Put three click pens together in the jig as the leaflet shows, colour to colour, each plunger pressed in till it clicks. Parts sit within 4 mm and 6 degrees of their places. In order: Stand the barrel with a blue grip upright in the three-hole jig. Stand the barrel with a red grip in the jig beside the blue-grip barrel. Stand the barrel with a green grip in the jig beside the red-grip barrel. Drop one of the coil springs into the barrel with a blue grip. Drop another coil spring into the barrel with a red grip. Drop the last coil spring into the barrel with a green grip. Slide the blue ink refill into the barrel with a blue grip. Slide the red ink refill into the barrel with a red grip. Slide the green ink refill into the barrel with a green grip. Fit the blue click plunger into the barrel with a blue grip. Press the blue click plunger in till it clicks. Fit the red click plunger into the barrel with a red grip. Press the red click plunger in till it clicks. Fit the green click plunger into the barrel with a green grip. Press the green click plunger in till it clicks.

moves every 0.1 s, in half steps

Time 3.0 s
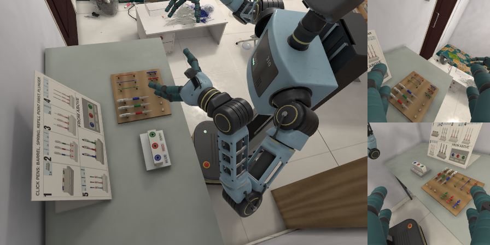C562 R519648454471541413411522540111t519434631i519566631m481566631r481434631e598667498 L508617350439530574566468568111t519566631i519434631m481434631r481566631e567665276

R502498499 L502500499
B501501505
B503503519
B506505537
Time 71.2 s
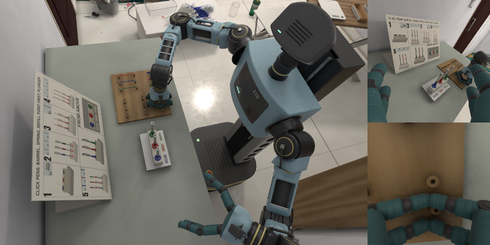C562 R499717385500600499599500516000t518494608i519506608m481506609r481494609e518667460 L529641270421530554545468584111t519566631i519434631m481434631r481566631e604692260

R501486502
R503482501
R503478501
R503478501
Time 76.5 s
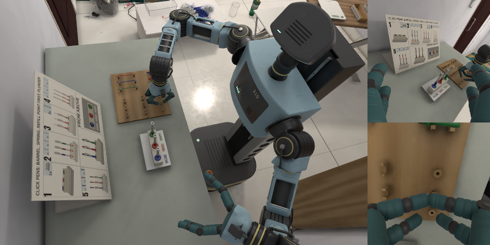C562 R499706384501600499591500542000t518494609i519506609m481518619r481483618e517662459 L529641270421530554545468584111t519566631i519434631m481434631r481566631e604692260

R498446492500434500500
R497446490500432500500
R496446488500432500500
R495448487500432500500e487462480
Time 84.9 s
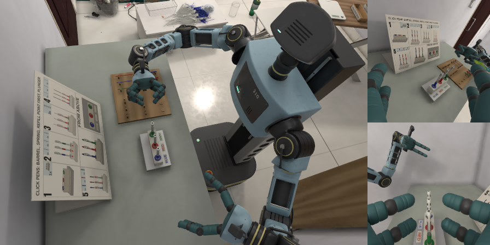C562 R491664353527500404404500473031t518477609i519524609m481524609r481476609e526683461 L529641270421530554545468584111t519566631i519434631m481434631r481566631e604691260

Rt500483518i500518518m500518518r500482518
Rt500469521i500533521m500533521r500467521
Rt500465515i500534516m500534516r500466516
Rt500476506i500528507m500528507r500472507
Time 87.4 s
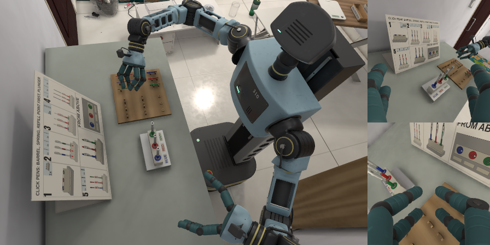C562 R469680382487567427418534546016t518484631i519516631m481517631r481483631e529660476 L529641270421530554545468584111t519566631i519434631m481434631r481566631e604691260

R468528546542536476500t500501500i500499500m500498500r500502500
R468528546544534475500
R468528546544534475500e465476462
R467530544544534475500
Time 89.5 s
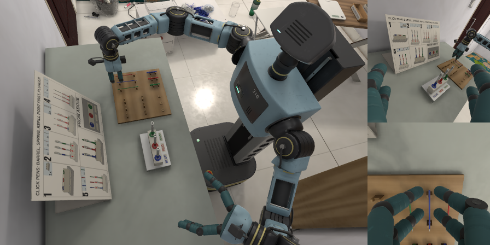C562 R450702407500600500473500596013t518485631i519515631m481515631r481485631e513654450 L529641270421530554545468584111t519566631i519434631m481434631r481566631e604692260

R501538502
R501538502
R503532501
R503520501499500503500
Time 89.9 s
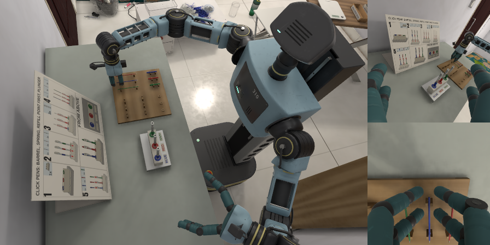C562 R450709407500600500473500596013t518485631i519515631m481515631r481485631e513657450 L529641270421530554545468584111t519566631i519434631m481434631r481566631e604692260

hold
hold
hold
Rt500505500i500495500m500495500r500506500
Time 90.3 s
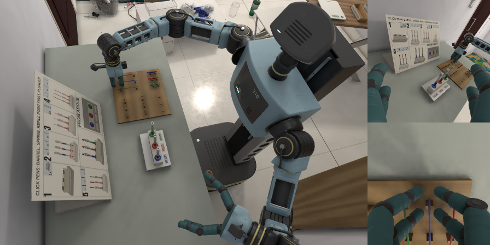C562 R450710407500600500473500596013t518485631i519515631m481515631r481485631e513657451 L529641270421530554545468584111t519566631i519434631m481434631r481566631e604692260

hold
Rt500505500i500495500m500494500r500506500
Rt500506500i500495500m500494500r500506500
Rt500505500i500495500m500494500r500506500
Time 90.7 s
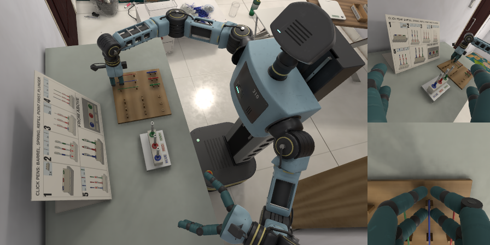C562 R450710407500600500473500596001t518492631i519509631m481509632r481492632e513657451 L529641270421530554545468584111t519566631i519434631m481434631r481566631e604692260

Rt500505500i500495500m500495500
R501498502t500502499i500498499m500496498r500504498
R501488502t500504497i500493496m500492495r500509495
R501476502t500502498i500496497m500494496r500506496
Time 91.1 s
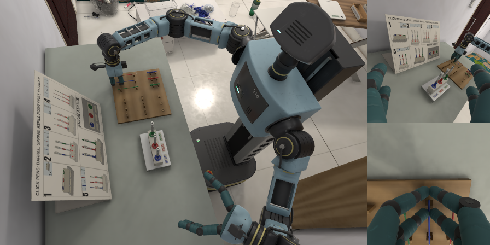C562 R450709407499600500473500596000t518494631i519507631m481508631r481493632e513657451 L529641270421530554545468584111t519566631i519434631m481434631r481566631e604692260

R503458501i500496498m500494497r500506497
R507440496496498502500
R513418482488492506500
R522400468477482512500
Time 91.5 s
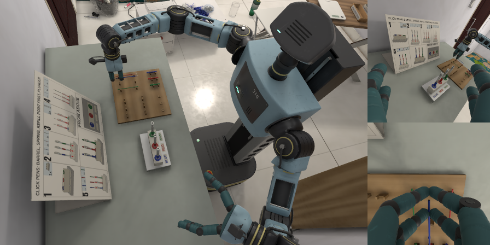C562 R451698405497600496471503596000t518494630i519507630m481508631r481493631e513654452 L529641270421530554545468584111t519566631i519434631m481434631r481566631e604692260

R532390449464470521500
R544386432453462527500
R553392419447456532500
R557398410445454533500
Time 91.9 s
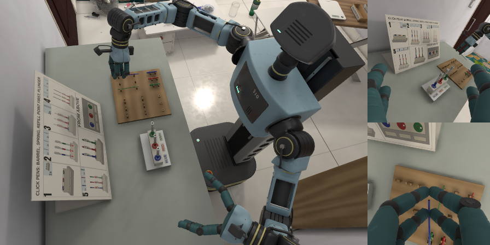C562 R458679393486594468449521583000t518494630i519507630m481508631r481493631e517651461 L529641270421530554545468584111t519566631i519434631m481434631r481566631e604692260

R560408402442452532500
R561414396442452532500
R561420392442452532500
R563426391442454532500
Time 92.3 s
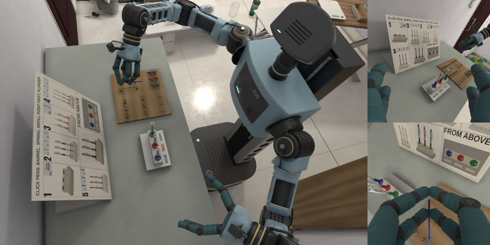C562 R468664375483575436424532556000t518494630i519507630m481508631r481493631e520654466 L529641270421530554545468584111t519566631i519434631m481434631r481566631e604691260

R566432387440452533500e502530499
R566436385440452533500
R566442380440452533500
R566446378440454533500
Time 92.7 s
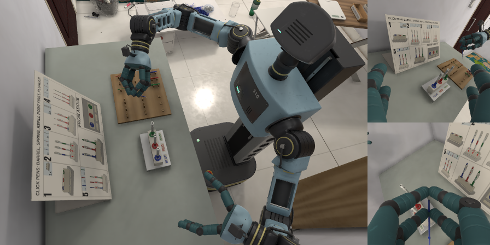C562 R480653354494546412407529522000t518494630i519507630m481508631r481493631e519659464 L529641270421530554545468584111t519566631i519434631m481434631r481566631e604691260

R566454376440454533500
R566460376440454533500
R566470376442454532500
R564482379445458528500
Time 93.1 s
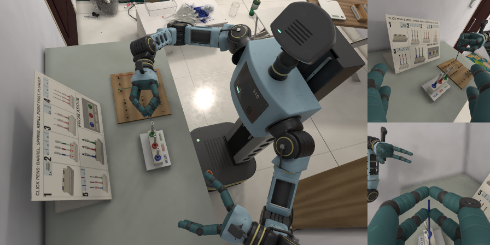C562 R492646333515516402402513487000t518494630i519507630m481508631r481493631e515670450 L529641270421530554545468584111t519566631i519434631m481434631r481566631e604691260

R559502391456468523500
R549518412470478516500
R533528442482490509500
R519528472491496505500
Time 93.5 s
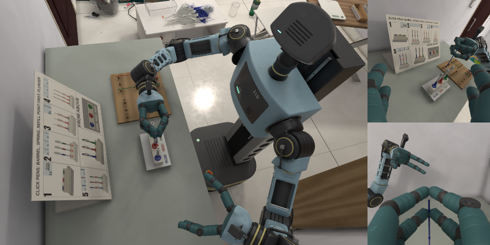C562 R500649319526500403403501474000t518494630i519507630m481508631r481493631e516680435 L529641270421530554545468584111t519566631i519434631m481434631r481566631e604691260

R509520491
hold
hold
hold
R501500502
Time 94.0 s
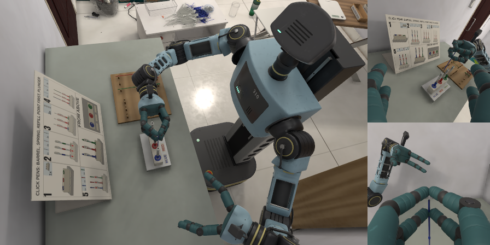C562 R501651318526500404404500474000t518494630i519507630m481508631r481493631e517682434 L529641270421530554545468584111t519566631i519434631m481434631r481566631e604691260

hold
R502502504
R505508504500498500500
R505512504
R504516503
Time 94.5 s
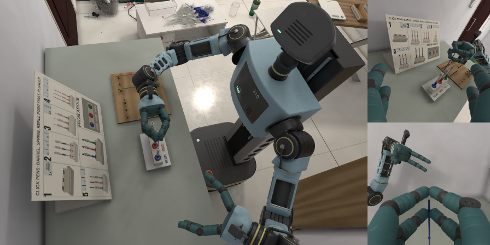C562 R501652318527500404404500473000t518494630i519507630m481508631r481493631e517683434 L529641270421530554545468584111t519566631i519434631m481434631r481566631e604691260

R504520503
R501528502
R502534504
R501540502
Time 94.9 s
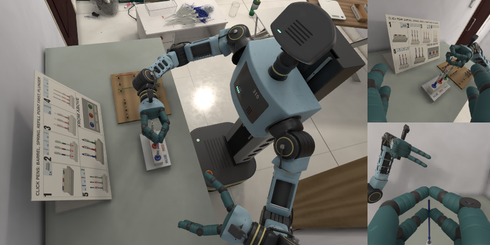C562 R501657318527500404404500473000t518494630i519507630m481508631r481493631e519686434 L529641270421530554545468584111t519566631i519434631m481434631r481566631e604691260

R502544504
R501546502
R501542502
R501532502
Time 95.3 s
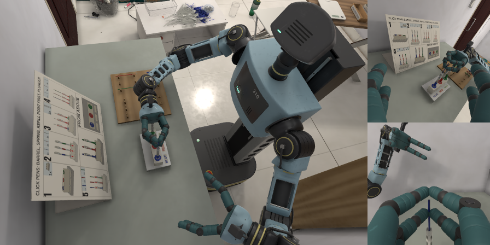C562 R501665318527500404404500473000t518494630i519507630m481508631r481493631e521689434 L529641270421530554545468584111t519566631i519434631m481434631r481566631e604691260

R502520504
R504510503
Ri500497499m500494498
hold
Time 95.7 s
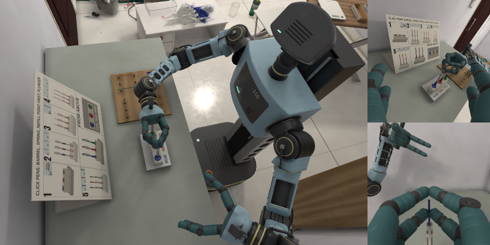C562 R501667318527500404404500473000t518494630i519507631m481508631r481493631e522691434 L529641270421530554545468584111t519566631i519434631m481434631r481566631e604691260

hold
Rt500501499i500498499m500495498r500505498
R500496504498500501500t500497500i500501500m500500499r500499499
R499488507t500492501i500506501m500505500r500494500
R499482512t500492501i500507501m500507500r500492500
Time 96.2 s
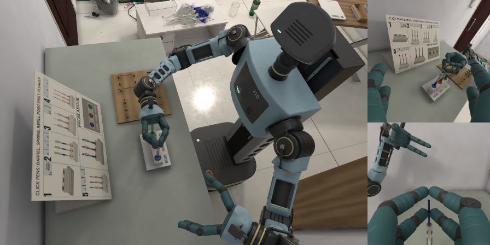C562 R501666318527499404404500473001t518491631i519509631m481509631r481491631e522691434 L529641270421530554545468584111t519566631i519434631m481434631r481566631e604691260

R495470521500500500500m500507500r500493500
R489464535504502498500t500497500i500504500m500504500r500496500
R478466561512510492500e488464556
R467474585520518487500e491452583
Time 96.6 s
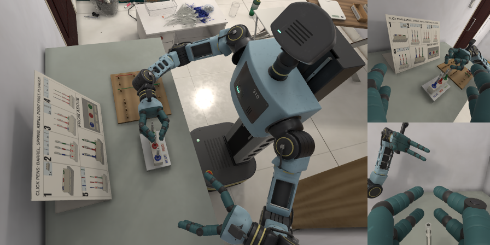C562 R499661323525501403403502475013t518485631i519515631m481515631r481485631e521687439 L529641270421530554545468584111t519566631i519434631m481434631r481566631e604691260

R456490606535528480500
R447504620544536473500
R443518624551542469500
R441528625555546467500
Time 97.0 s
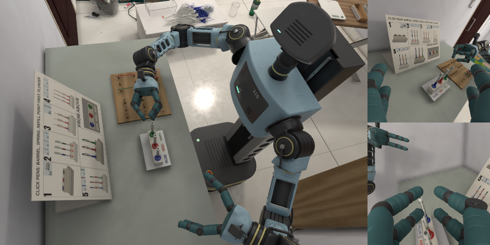C562 R489662342508522403402519497014t518485631i519515631m481515631r481485631e521675458 L529641270421530554545468584111t519566631i519434631m481434631r481566631e604692260

R442534622557546466500
R439538622557546466500
R440544619559546465500
R439548617559546465500
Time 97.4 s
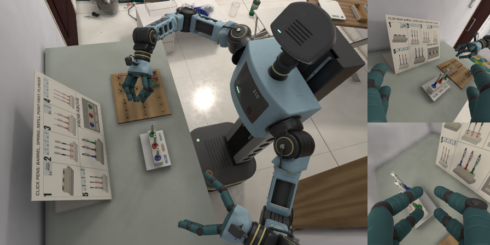C562 R478669363490554416411533531014t518485631i519515631m481515631r481485631e524664469 L529641270421530554545468584111t519566631i519434631m481434631r481566631e604692260

R439550617559546465500
R440552614560546467500
R439556613560546467500
R440560610560548467500
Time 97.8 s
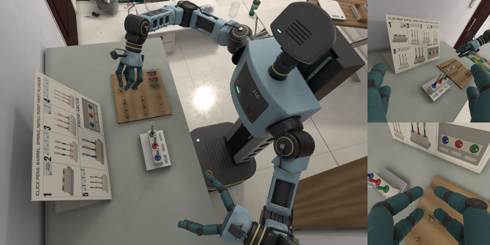C562 R466679383484581443431532565014t518485631i519515631m481515631r481485631e523658469 L529641270421530554545468584111t519566631i519434631m481434631r481566631e604691260

R441562607560548467500
R441564607560546467500
R443566604558544468500
R446568596554540470500
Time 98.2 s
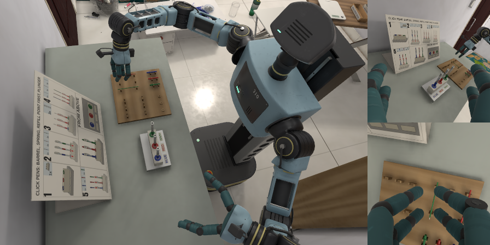C562 R455690402490597477457517589014t518485631i519515631m481515631r481485631e518655462 L529641270421530554545468584111t519566631i519434631m481434631r481566631e604691260

R455566582542532476500
R465560568530522484500
R477550548
R488538529510504497500
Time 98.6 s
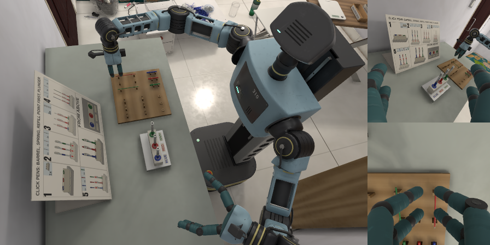C562 R448701415500600497473502596014t518485631i519515631m481515631r481485631e514655455 L529641270421530554545468584111t519566631i519434631m481434631r481566631e604691260

R495522512
hold
hold
hold
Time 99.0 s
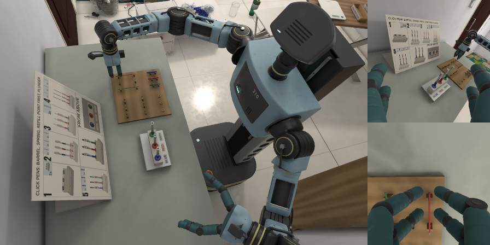C562 R447704416500600499473501596014t518485631i519515631m481515631r481485631e514656454 L529641270421530554545468584111t519566631i519434631m481434631r481566631e604691260

R503512501
R502524504
R502534504
R501532502
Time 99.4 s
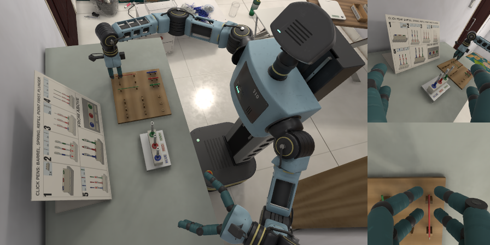C562 R447707417500600500473500596014t518485631i519515631m481515631r481485631e514658454 L529641270421530554545468584111t519566631i519434631m481434631r481566631e604691260

R503524501
hold
hold
hold
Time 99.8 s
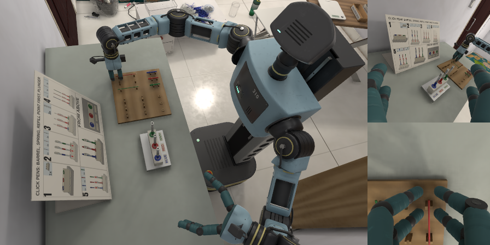C562 R447710417500600500473500596014t518485631i519515631m481515631r481485631e514659454 L529641270421530554545468584111t519566631i519434631m481434631r481566631e604691260

hold
hold
R501496502
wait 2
R502498499
hold
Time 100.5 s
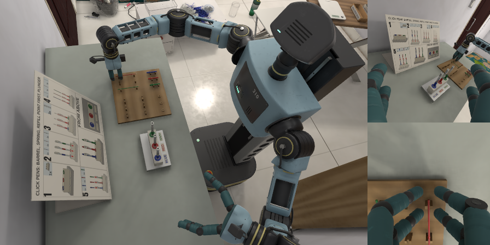C562 R447710417500600500473500596014t518485631i519515631m481515631r481485631e514659454 L529641270421530554545468584111t519566631i519434631m481434631r481566631e604691260

hold
hold
Rt500505500i500494500m500495500r500505500
hold
Rt500505500m500495500r500505500
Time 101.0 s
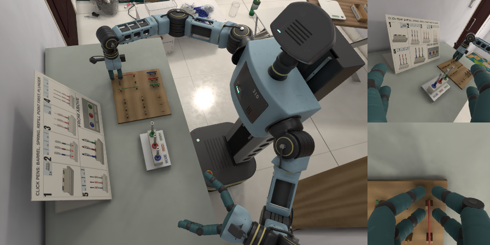C562 R447710416500600500473500596006t518489631i519511631m481512631r481488631e514659454 L529641270421530554545468584111t519566631i519434631m481434631r481566631e604691260

Rt500505500i500494500m500495500r500505500
Rt500505500i500494500m500495500r500505500
Rt500505500m500495500r500505500
R503494501t500501499i500498499m500498499r500502499
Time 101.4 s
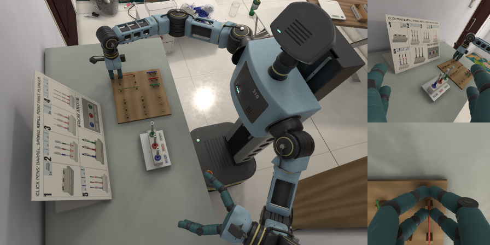C562 R447710416500600500473500596000t518493632i519507632m481508632r481492632e514659454 L529641270421530554545468584111t519566631i519434631m481434631r481566631e604691260

R503484501t500504498i500493497m500493497r500506497
R504470498t500502498i500495497m500495497r500505497
R507456492r500504498
R515442477496494505500m500496498
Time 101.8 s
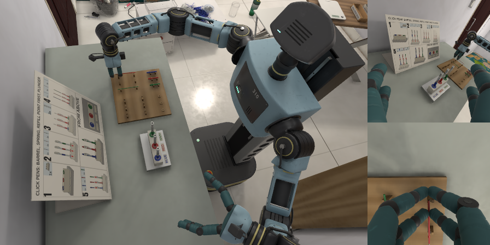C562 R448704415500600499473501596000t518493631i519506631m481508631r481492631e514657454 L529641270421530554545468584111t519566631i519434631m481434631r481566631e604691260

R527432457487488509500
R539424437472478516500
R550418422458466524500e528492555
R557416414449458528500e532496558
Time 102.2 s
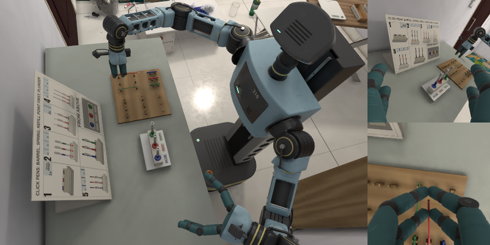C562 R454692404490598482458512590000t518493631i519506631m481508631r481492631e517655460 L529641270421530554545468584111t519566631i519434631m481434631r481566631e604692260

R561416408444454531500
R561418405442452532500
R560422404442452532500
R560424402441452530500
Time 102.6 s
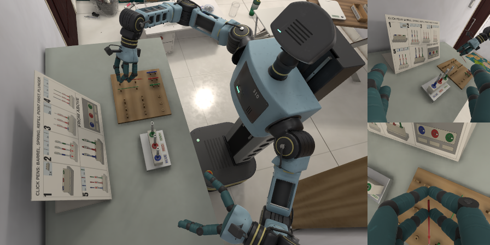C562 R464678387483584448432528568000t518493631i519506631m481508631r481492631e522656469 L529641270421530554545468584111t519566631i519434631m481434631r481566631e604691260

R559426400440452531500
R559426397440452533500
R559428397439452534500i500497498
R561432396440452533500
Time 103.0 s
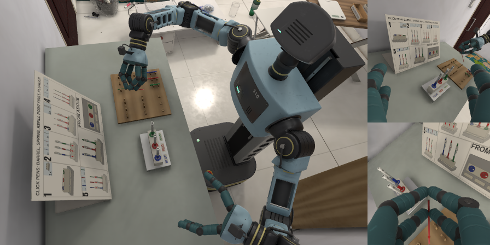C562 R475665369489558419412531535000t518493631i519506631m481508631r481492631e524660471 L529641270421530554545468584111t519566631i519434631m481434631r481566631e604691260

R560434395440452533500
R559438393440452533500
R560440390439452534500e473560435
R559446391440454533500
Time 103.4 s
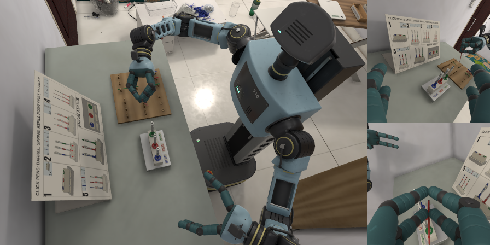C562 R486653350507527404402519498000t518493630i519506630m481508631r481492631e521668463 L529641270421530554545468584111t519566631i519434631m481434631r481566631e604691260

R559454391444456531500
R553470398453464527500
R548490410464474518500
R538506433477484512500
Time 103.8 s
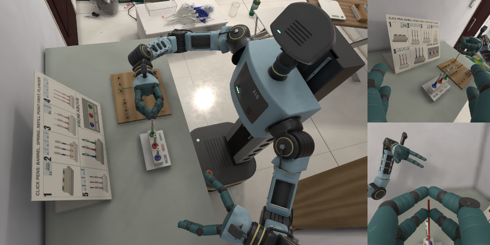C562 R495649333525504403403502475000t518493630i519506630m481508631r481492631e517678447 L529641270421530554545468584111t519566631i519434631m481434631r481566631e604691260

R525518460
R514518484
hold
R503506501
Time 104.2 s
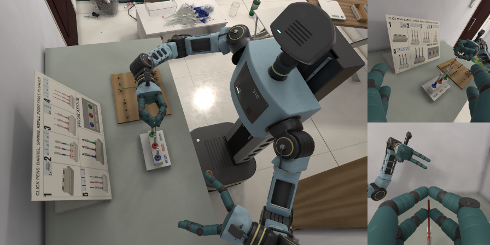C562 R498651329527501404404500473000t518493630i519506630m481508631r481492631e518682443 L529641270421530554545468584111t519566631i519434631m481434631r481566631e604692260

hold
hold
hold
R500502504
R501508506
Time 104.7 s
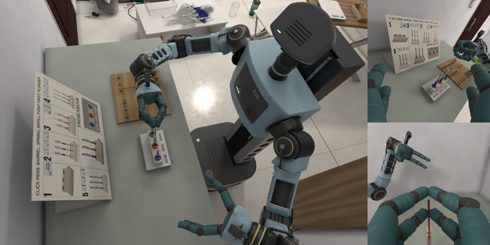C562 R498652329527501404404500473000t518493630i519506630m481508631r481492631e518682443 L529641270421530554545468584111t519566631i519434631m481434631r481566631e604692260

R501516506
R502524504
R502536504
R501544502
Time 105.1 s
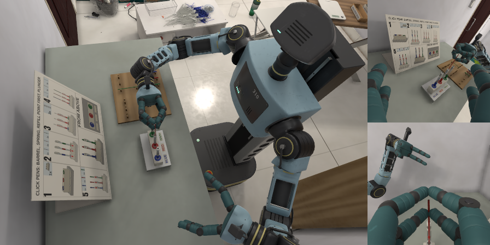C562 R498657330527501404404500473000t518493630i519506630m481508631r481492631e520684444 L529641270421530554545468584111t519566631i519434631m481434631r481566631e604692260

R501550502500498500500
R501550502
R501544502
R502534504500500500500
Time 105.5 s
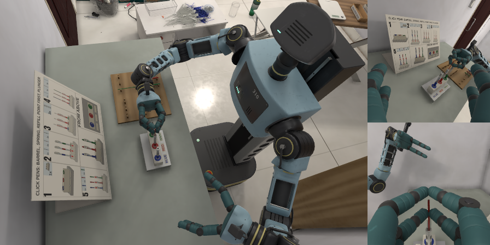C562 R497665330527501404404500473000t518493630i519506630m481508631r481492631e522688444 L529641270421530554545468584111t519566631i519434631m481434631r481566631e604692260

R504520503
hold
hold
R501500502
hold
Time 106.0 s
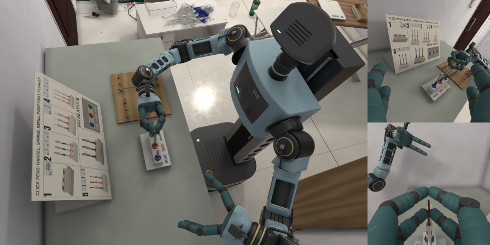C562 R498667330527501404404500473000t518493630i519506630m481508631r481492631e523690444 L529641270421530554545468584111t519566631i519434631m481434631r481566631e604692260

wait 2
R502496504t500501500i500498499m500497499
R500494504t500497500i500502500m500501499r500499499
R499488507t500493500i500507500m500506500r500494500
R497480513t500492500i500508500m500507500r500493500
